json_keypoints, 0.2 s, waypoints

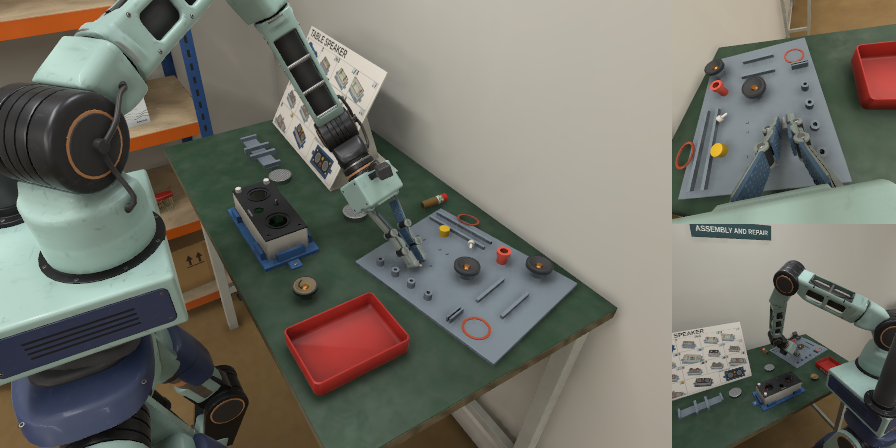R 514 16 31, 25 -66 -71, -94 -35 0, 11. Base. Camera 119 -537 635, 31 72 -62, 91 -42 -3
{"arm": {"points": [484.9, 96.0, 115.5, 529.0, 21.9, 30.7, 499.6, 11.0, 30.7]}, "base": [0.0, 0.0, 0.000]}

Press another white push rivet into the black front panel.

{"arm": {"points": [484.6, 95.5, 118.6, 523.3, 19.4, 33.7, 504.5, 12.5, 33.7]}, "base": [-0.1, 0.0, 0.000]}
